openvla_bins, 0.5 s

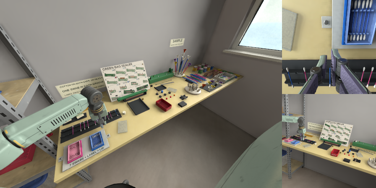R -241 185 597, -7 73 68, -87 30 -40, 8. Base. Camera 557, 0 -80 -59

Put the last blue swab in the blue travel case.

158 81 191 142 123 135 19 128 128 128
